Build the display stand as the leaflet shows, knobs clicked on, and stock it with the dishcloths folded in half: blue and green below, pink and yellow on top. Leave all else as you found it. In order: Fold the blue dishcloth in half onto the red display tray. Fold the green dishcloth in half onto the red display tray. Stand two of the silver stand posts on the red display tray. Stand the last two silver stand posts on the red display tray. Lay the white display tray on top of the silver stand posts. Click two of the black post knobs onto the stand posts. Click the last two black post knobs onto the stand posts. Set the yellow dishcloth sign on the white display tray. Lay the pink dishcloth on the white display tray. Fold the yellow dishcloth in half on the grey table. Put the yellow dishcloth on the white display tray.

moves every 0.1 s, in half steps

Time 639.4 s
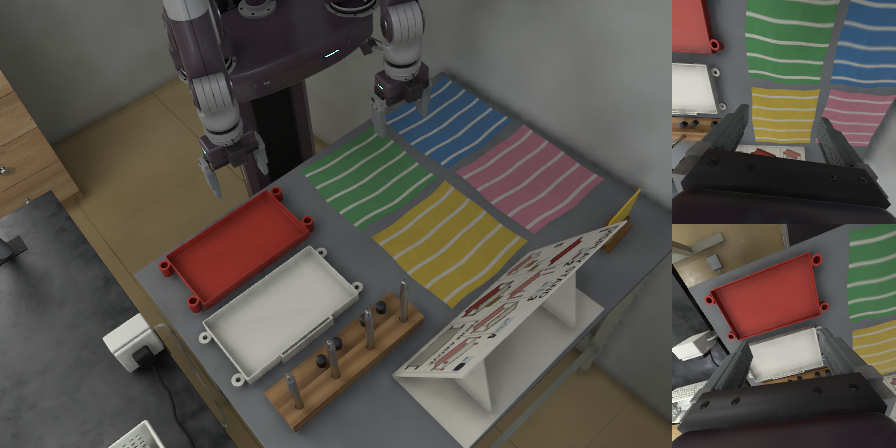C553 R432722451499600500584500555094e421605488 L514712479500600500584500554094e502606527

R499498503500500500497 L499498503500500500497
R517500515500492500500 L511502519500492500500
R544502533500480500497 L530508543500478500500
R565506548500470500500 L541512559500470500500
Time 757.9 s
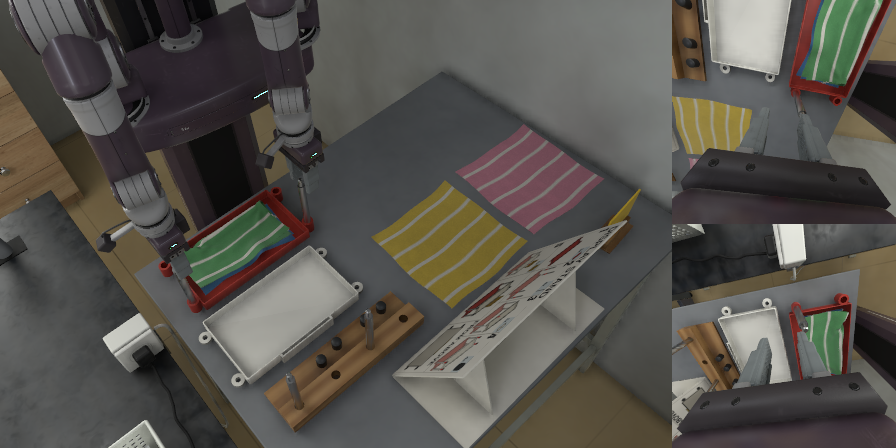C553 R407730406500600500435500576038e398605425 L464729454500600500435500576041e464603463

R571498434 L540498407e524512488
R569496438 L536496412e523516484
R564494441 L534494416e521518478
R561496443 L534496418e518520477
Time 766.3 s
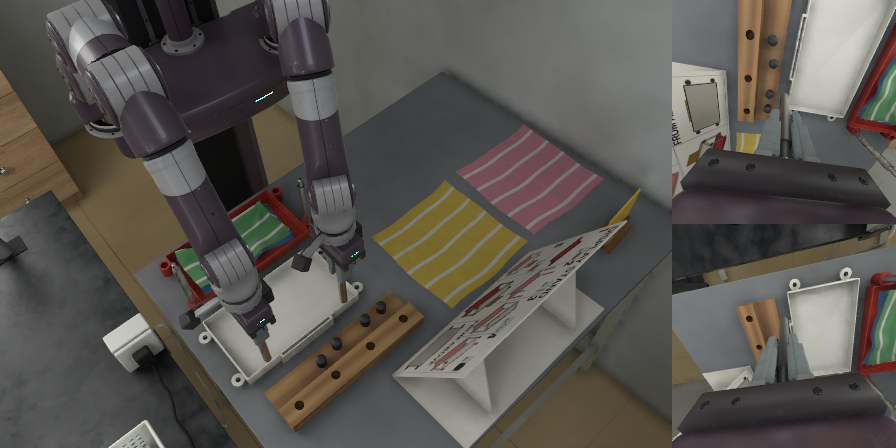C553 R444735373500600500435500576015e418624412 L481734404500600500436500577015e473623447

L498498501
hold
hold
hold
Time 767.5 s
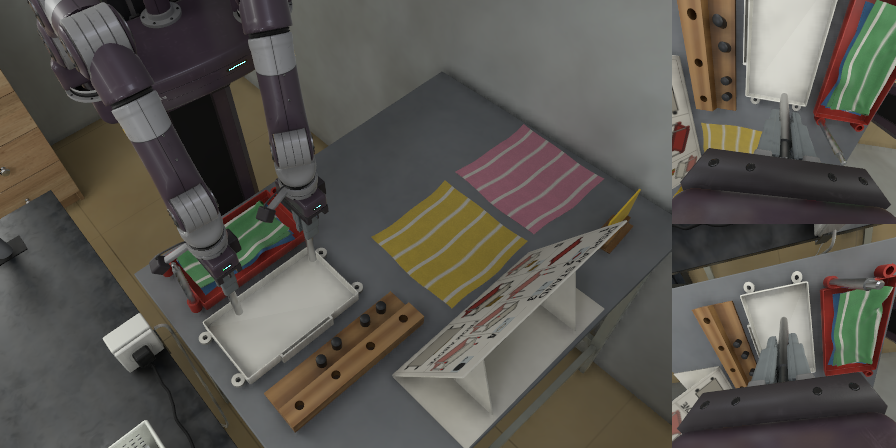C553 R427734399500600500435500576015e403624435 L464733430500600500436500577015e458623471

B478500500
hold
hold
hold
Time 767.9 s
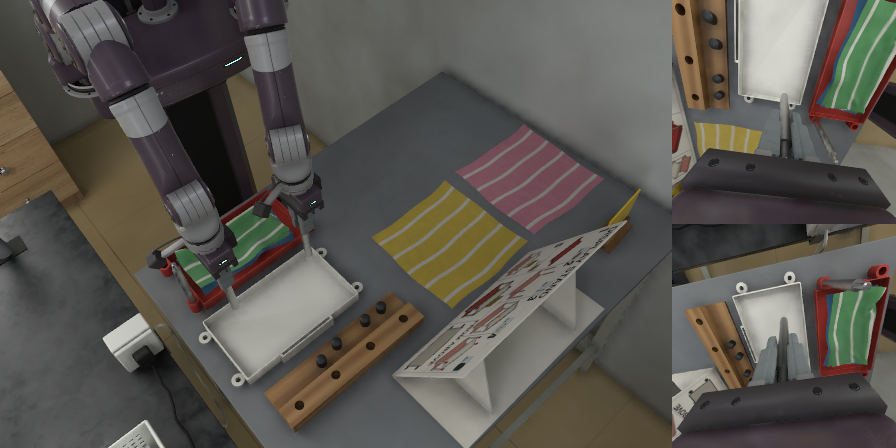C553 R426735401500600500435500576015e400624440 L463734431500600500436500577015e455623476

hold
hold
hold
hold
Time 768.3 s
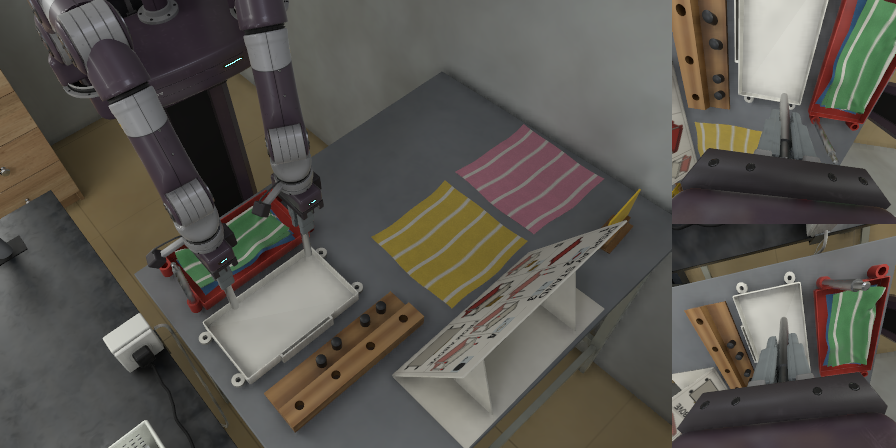C553 R426735401500600500435500576015e400624440 L463733432500600500436500577015e455623476

hold
hold
hold
R478498532 L479498534
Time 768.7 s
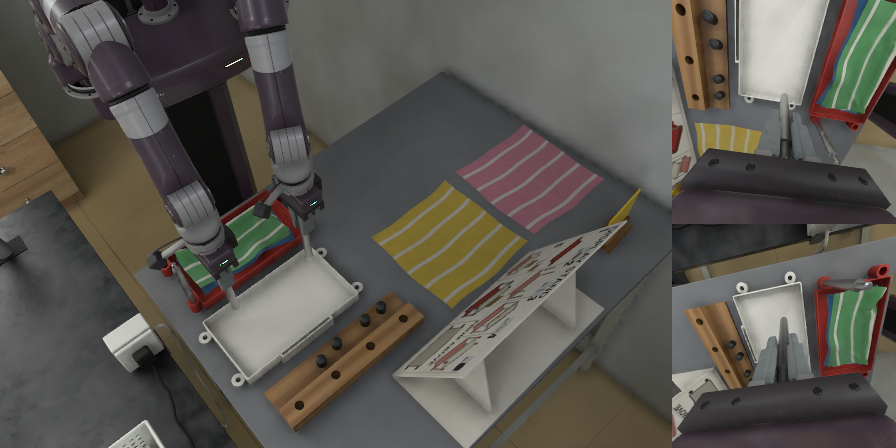C553 R426735401500600500435500576015e400624440 L463734432500600500436500577015e455623476

R460498562 L461498563
R449498574 L453496576
R448500572 L455498575
R449502567 L458502573502498499500
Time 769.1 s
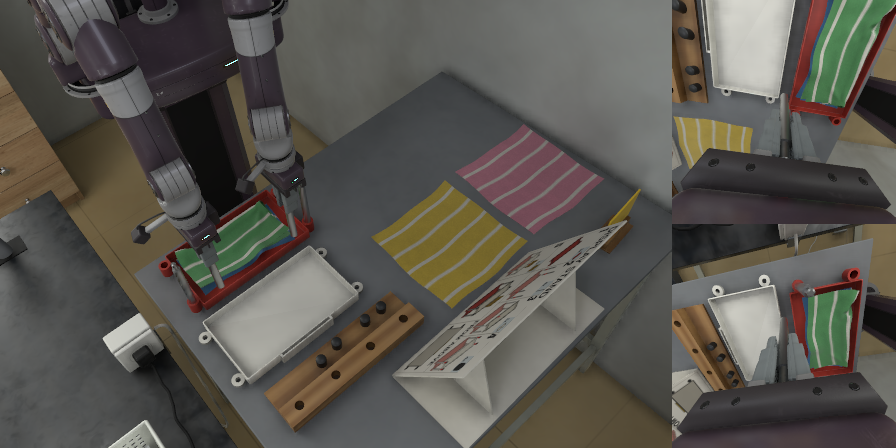C553 R415735416501600500435501576015e396617445 L453734447500600499436501577015e450616480

R450504561 L457504571
R442504560 L460504576
R431504558 L464504585
R419504551 L470504594
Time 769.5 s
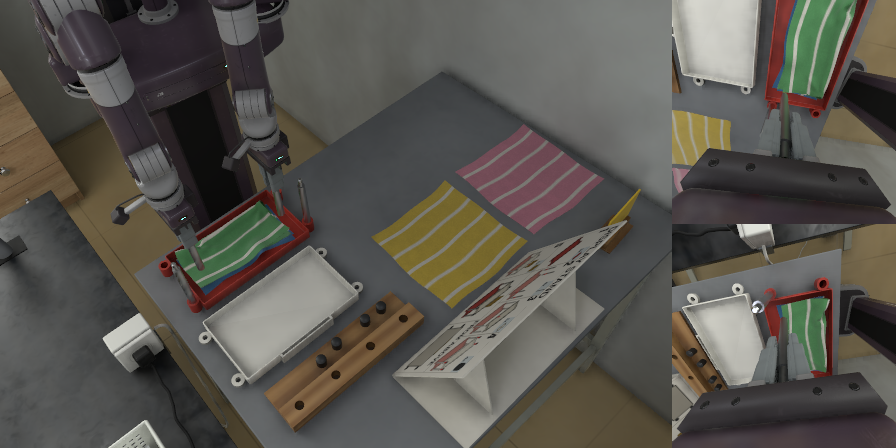C553 R402736428501600500435500576015e391613449 L445735464501600500436501576015e445612484

R413506543 L476506595
R421510533 L482508583
R432512525499500503500 L488510571
R446512518 L493512556
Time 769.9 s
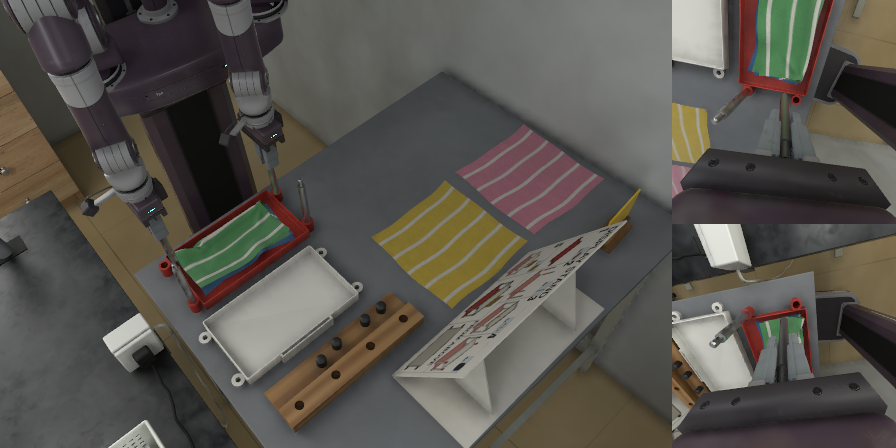C553 R387739435500600500435500576015e382612449 L441737480500600500435500576015e442611486

R459514514e472512505 L495514545e494514485
R469518512e474518508 L496518537e495518479
R474520511 L496520532
R480520509 L498522526
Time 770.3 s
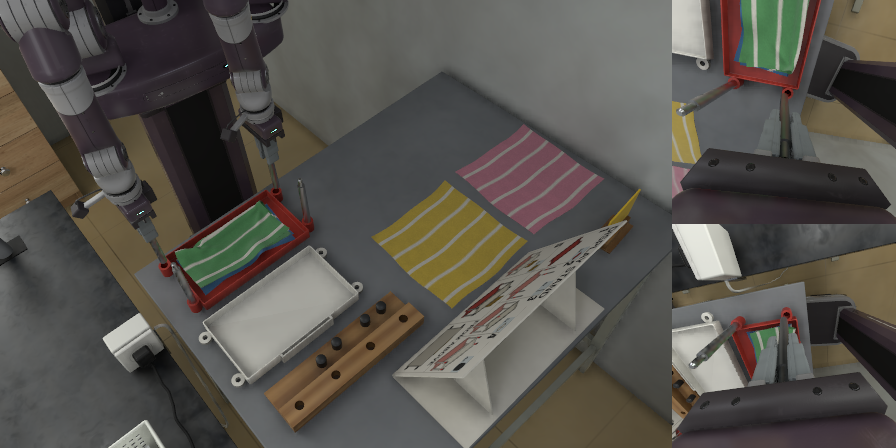C553 R380743437500600500435500576015e377616449 L440742487500600500436500576015e441615483

R486520505 L500522517
R492514503 L501514509
L501504504
hold
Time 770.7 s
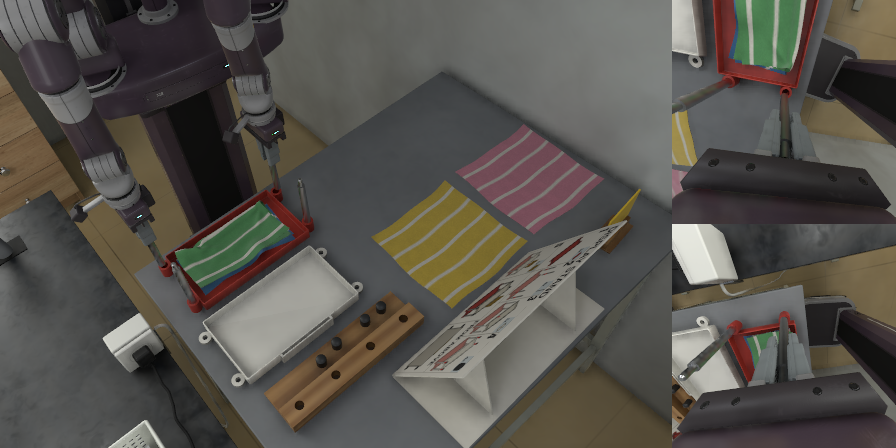C553 R379746437500600500435500576015e376618447 L441745488500600500435500576015e441618482

hold
hold
hold
R501498502 L501500502
R503500501 L503500501
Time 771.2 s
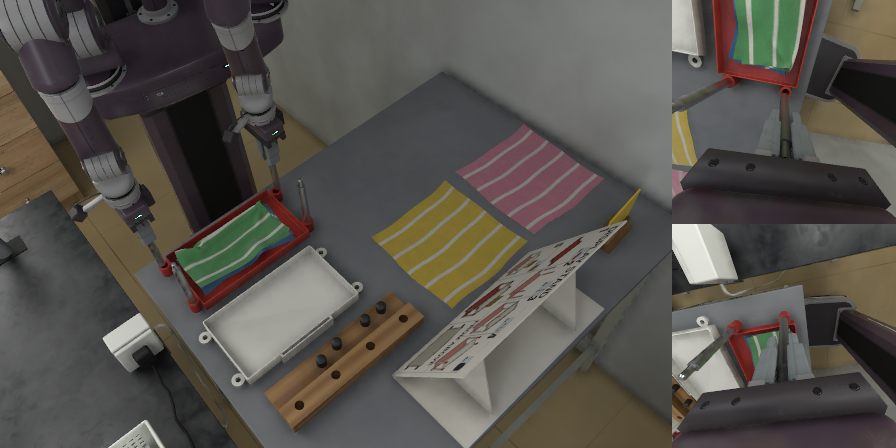C553 R379746437500600500435500576015e376618447 L441745488500600500435500576015e441618482

hold
hold
hold
R499498506 L495498503
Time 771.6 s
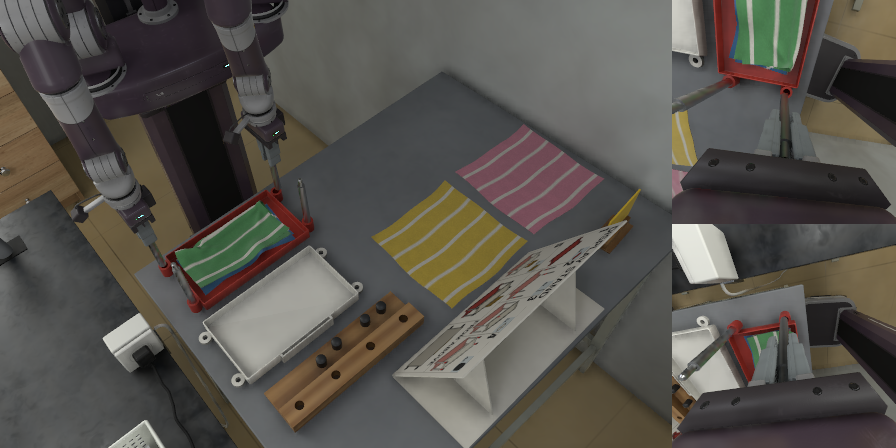C553 R379746437500600500435500576015e376619447 L441745488500600500435500576015e441618481

R500498507 L491500501
R502500506 L490500500
L494502499
R501502504 L498502501
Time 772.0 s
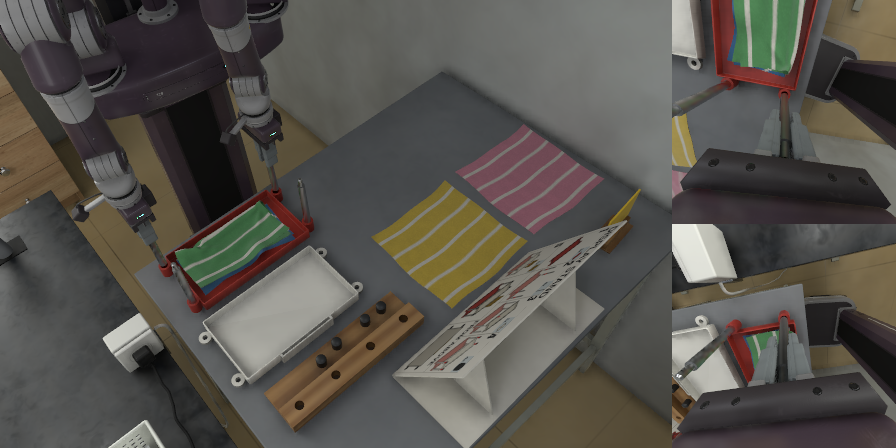C553 R379746437500600500435500576015e377619447 L439745488500600500436500576015e439619481

R499502503 L499502503
R499504503 L499504503
R501504502 L499504503
R501504502 L499504503
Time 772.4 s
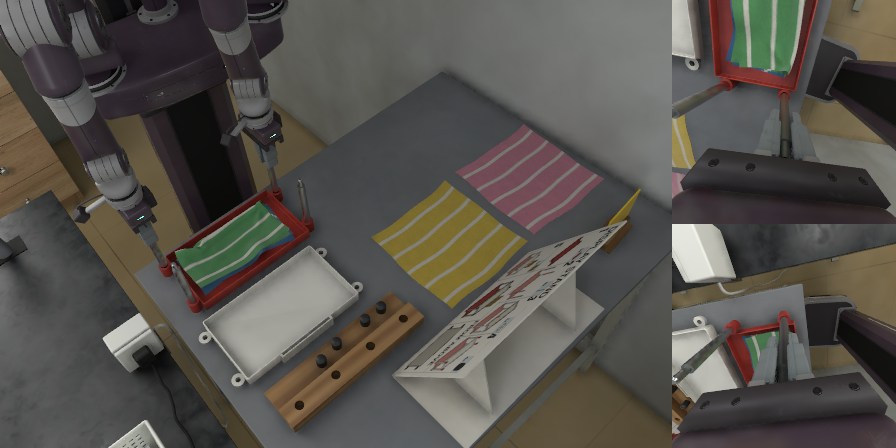C553 R379747438500600500435500576015e377620446 L439746488500600500435500576015e439620481

R499504503 L499504503
R499504503 L501506502
R499504503 L501506502
hold
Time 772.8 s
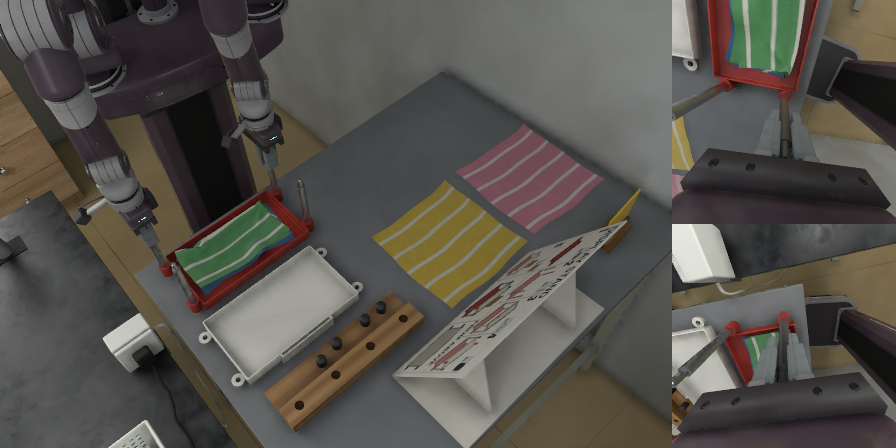C553 R379749438500600500435500576015e377621445 L439748488500600500436500576015e439622480

hold
hold
R501508502 L499508503
R501516502e505516487 L499516503
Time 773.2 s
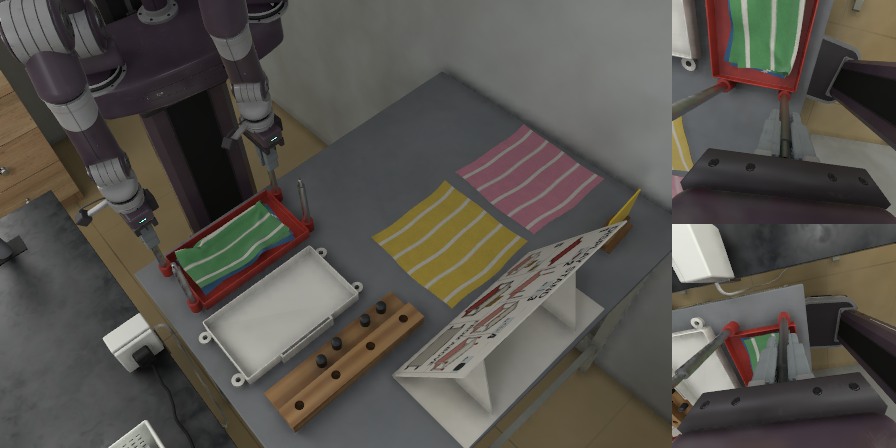C553 R379750438500600500435500576015e377622445 L439749488500600500435500576015e439623479

R501518502e506518481 L499518503
R501514502e505514482 L499514503
R499510503 L501512504
R499508503 L501510504
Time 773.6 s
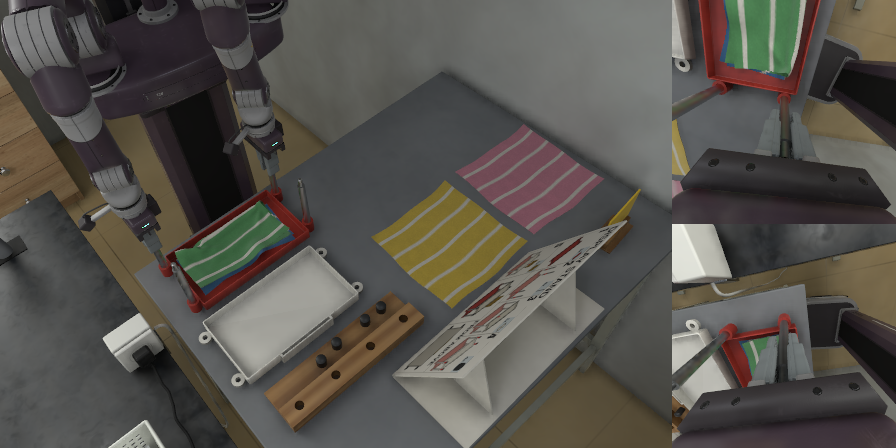C553 R379754437500600500435500576015e378626442 L439753488500600500435500576015e439626478

R499508503 L499510503
R501508502 L499510503
hold
R501508502
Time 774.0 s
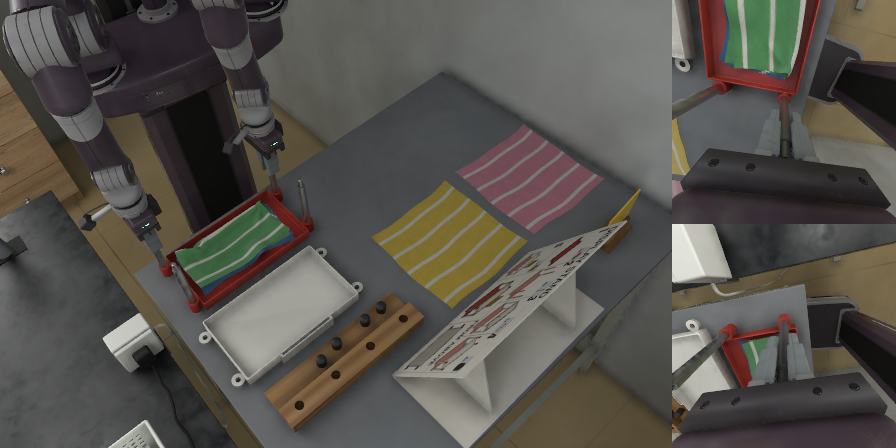C553 R379754438500600500435500576015e379626441 L439753488501600499435501576015e439627478

hold
hold
R499504503 L501504502
R499500503500500500510 L501502502501500502510
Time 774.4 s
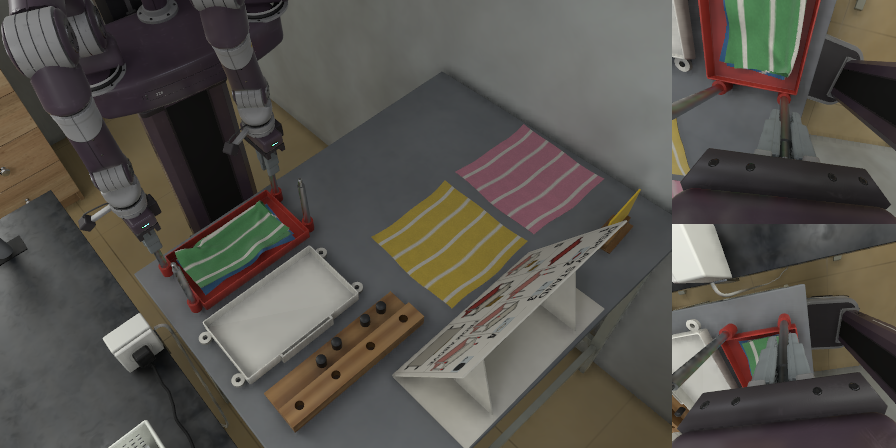C553 R379754438500600500435500576015e378626441 L439753488500600500435500576015e439627478

R501498502500500500504 L501500502501500502504
R501498502500500500521 L501500502500500500521
R499498503
hold
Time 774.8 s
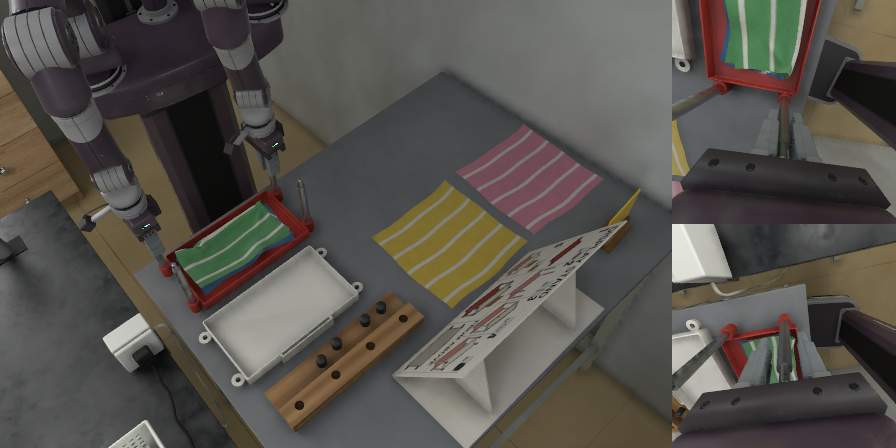C553 R379754437500600500435500576038e378626441 L439753488500600500435500576019e439627478

hold
hold
hold
R499496503 L499496503
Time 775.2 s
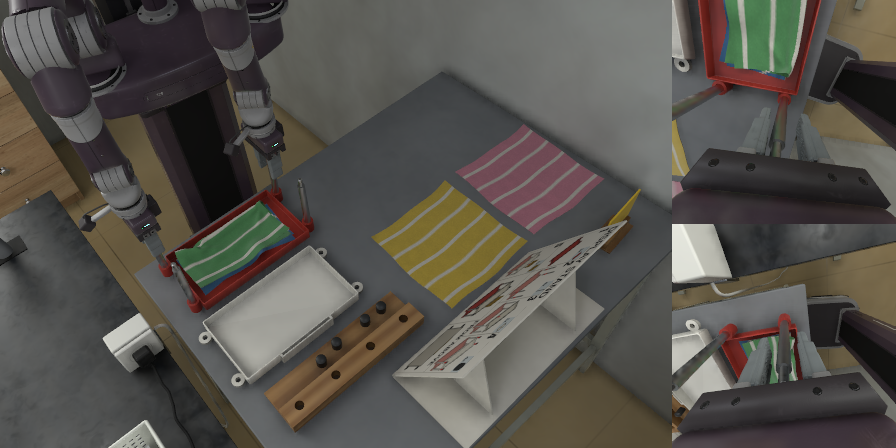C553 R379754437500600500435500576038e378626441 L439753488500600500435500576038e439627478

R499484503 L499486503
R499470503 L499470503
R499446503 L499448503
R501426504 L499426503
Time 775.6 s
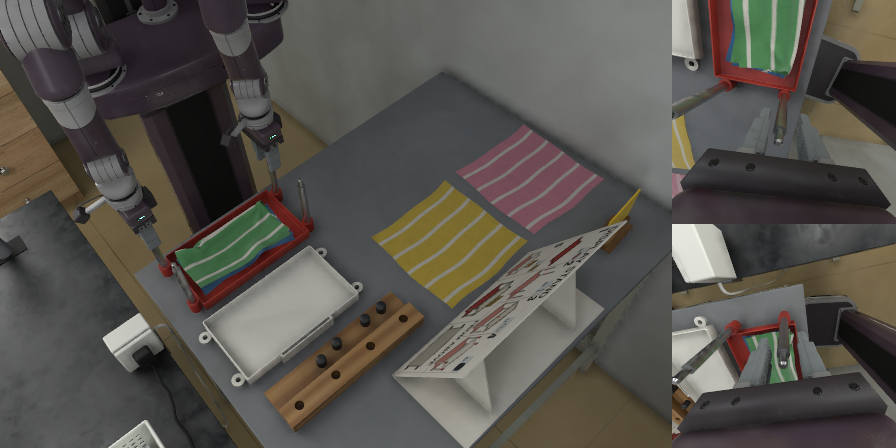C553 R379745437500600500435500576038e377620444 L439745488500600500435500576038e439620481

R502406503 L501406502
R501400504 L501400502
R499432503 L499434503
R499474503 L499476503
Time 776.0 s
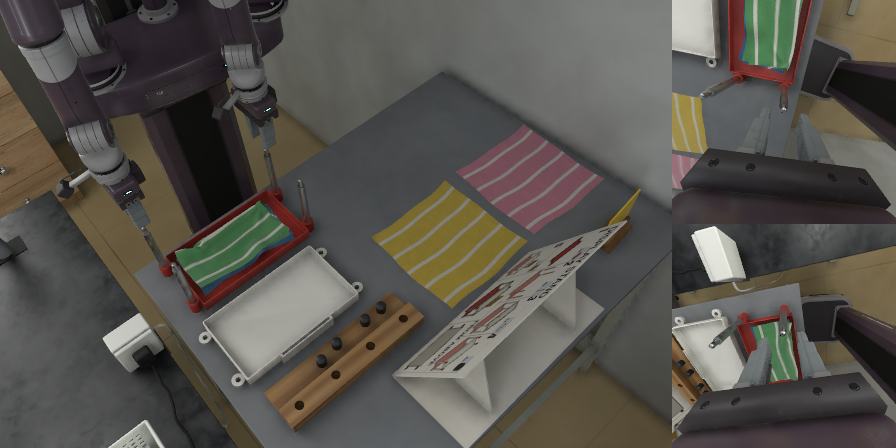C553 R379729438500600499435501576038e374604454 L439729489500600499435500576038e440602492

Re520486445
hold
hold
hold
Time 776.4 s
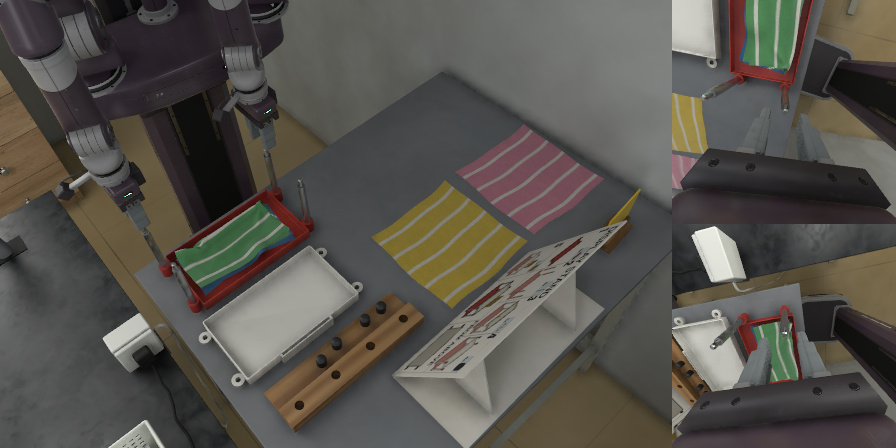C553 R379730437500600500435500576038e376602447 L439729488500600500435500576038e440602493

hold
hold
L499498503
R501500502
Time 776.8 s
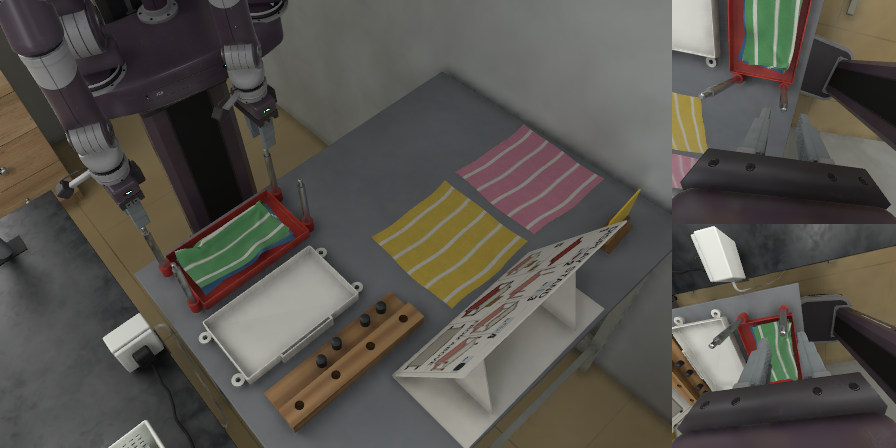C553 R379730438500600500435500576038e376602447 L439729488500600500435500576038e439602493

R501498504
hold
hold
hold
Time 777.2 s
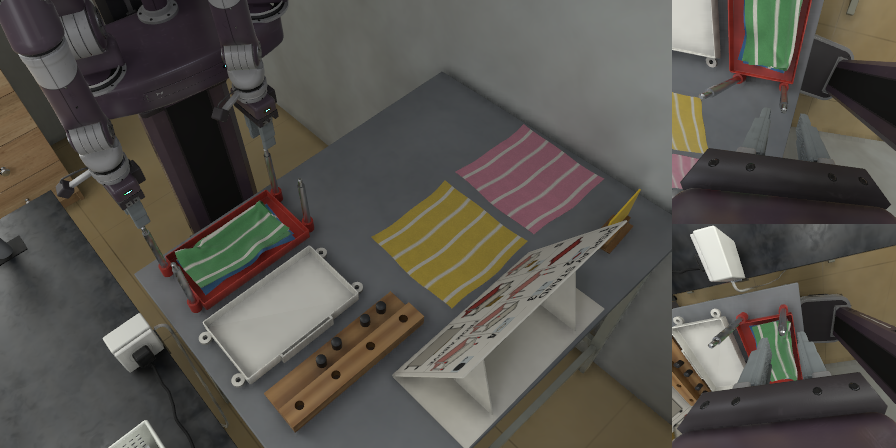C553 R379729438500600500435500576038e376602448 L439729488500600500435500576038e439602493

R516492481500516500500e502500510 L514492478500514500500e499500498
R535484459500532500500e512496511 L529484453500530500500
R544482448500536500500e517498503 L536484443500538500500
R544486448500536500497 L536488443500538500497
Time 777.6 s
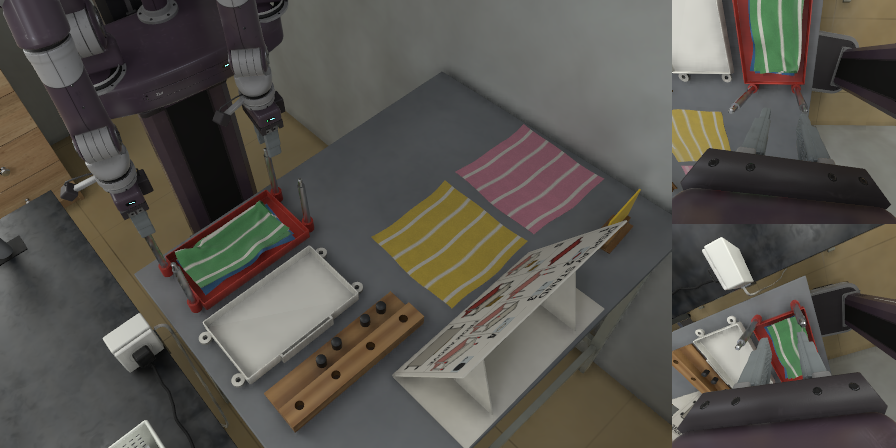C553 R386727429500600500453500588038e379602449 L445726479500600500453500588038e443601492

R544490450499538498500 L535490442498538501500
R542492452499538498500 L533492443498536501500
R541494450499536498500 L535494444500536500500
R542494449500536500496 L535496444499538498500
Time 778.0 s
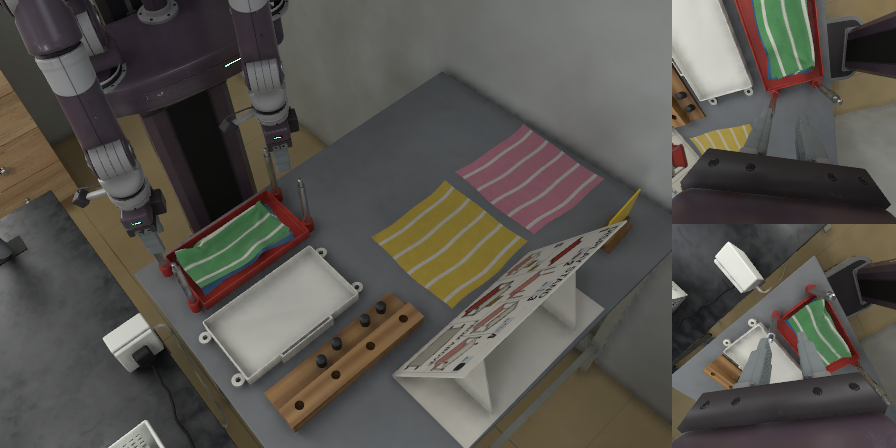C553 R395726418500600500479500598034e383604446 L452725466499600500479499598035e449602490

R544496450500538500500 L535498442499538498500
R545498449499538498500 L536500443499536498497
R546500447499536498500 L538502439498536501497
R549504441499536498500 L540506436498538501500
